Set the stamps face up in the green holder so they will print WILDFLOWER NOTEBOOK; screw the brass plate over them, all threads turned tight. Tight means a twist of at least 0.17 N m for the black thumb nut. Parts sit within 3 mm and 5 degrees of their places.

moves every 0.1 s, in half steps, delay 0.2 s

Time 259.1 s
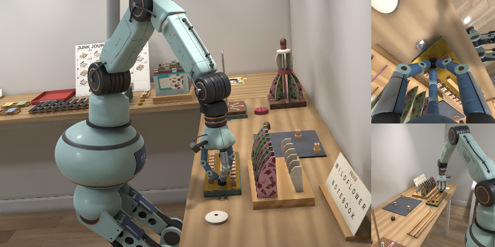C519 R505642544500600500474500597013t500485647i513507647m487508647e469527602

R500508500500592500500i499500500
R500508500500614500500i499501500
R500508500502620501500
R500508500502620501500i498502501
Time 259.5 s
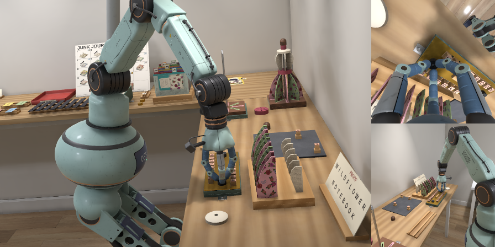C519 R505643544500600500508500600013t500486647i514506646m488508646e469527601

R500508500502620501500m499499501
R500508500500622500500
R498508499500618500500
R500510500502620501500
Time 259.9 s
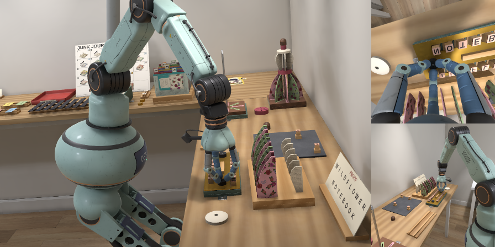C519 R505643544500600500582500557013t500485647i513506647m488508646e469527601

R500510500502618501500i498503500
R500510500502618501500
R500510500502618501500
R498510499502618501500
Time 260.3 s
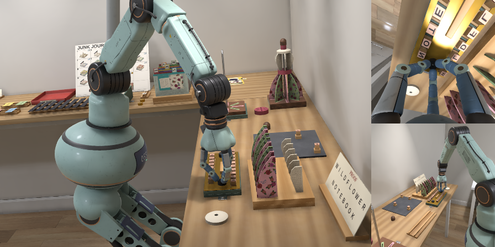C519 R505643544500600500599500484013t500485647i513506647m487507647e469527601

R499510502502618501500i498504501
R499510502502618501500
R500510500502620501500
R500510500502620501500i499503500
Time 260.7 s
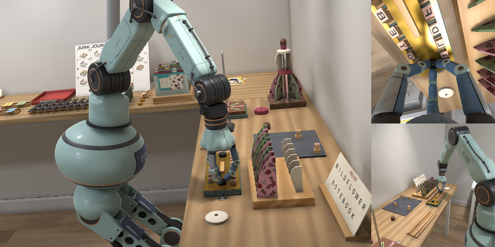C519 R505643544500600500542500409013t500485647i513507647m487507647e469527601

R499510502500620500500i499504500
R499510502500620500500
R500510500502620501500m500501500
R500510500502618501500
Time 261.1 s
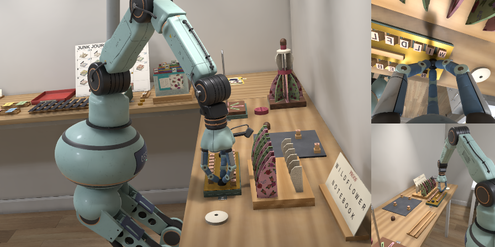C519 R505643544500600500457500410013t500485647i512507646m487507647e469527601

R500508500500620500500i501500501
R500508500500620500500m499500501
R500508500500620500500i501499500
R500508500502620501500i501499500m499499501
